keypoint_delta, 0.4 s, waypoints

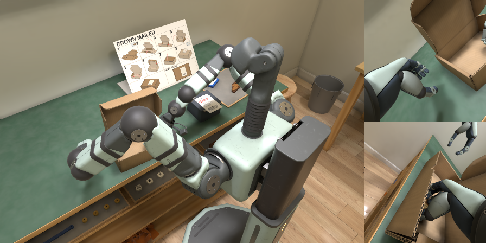R -99 937 809, 0 100 0, -93 0 -38, 43, tips 12 7 105, 18 62 105, 3 64 105, -10 56 102. L -311 842 688, 11 96 27, 42 20 -88, 40, tips 12 -13 104, 17 -66 105, 3 -65 105, -10 -65 103. Base. Camera 1753, 1 70 72, 100 -1 0

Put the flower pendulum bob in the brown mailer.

R501501502486499494514500505t501527496i498486497m501489497r500499500 L500500500498499504502501496t500500500m500500500r500500500 B500500500
